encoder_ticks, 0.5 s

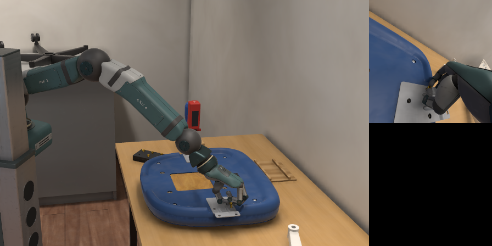R joints 97 61 69 7 0, -19 -745 69, -1 -11 -99, -13 -99 11, 1, tips 17 34 106, 19 56 108, 7 43 70. Torso joints 560. Base. Camera -1284 -861 787, 92 19 -34, 21 -98 3
3154,2738,2827,2131,2050,1,17,34,106,19,56,108,7,43,70,560,0,0,2048

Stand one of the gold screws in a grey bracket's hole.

3153,2740,2829,2127,2051,0,17,35,106,18,55,107,6,43,71,560,0,0,2048
